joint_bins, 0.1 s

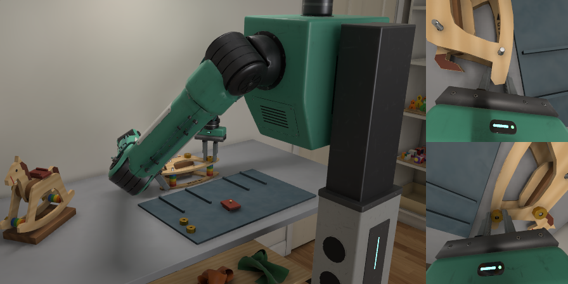R joints 86 22 -121 89 -93 57 -55, 584 -104 80, 0 0 -100, 83 56 0, 25. L joints 36 22 -46 72 73 -79 100, 593 99 17, -16 -53 -83, -95 30 0, 26. Torso joints 719. Base. Camera -684 951 673, 73 -61 -31, -64 -77 2

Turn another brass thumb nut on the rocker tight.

127 129 130 128 127 130 172 37 128 128 128 128 128 128 128 61 128 128 128 128
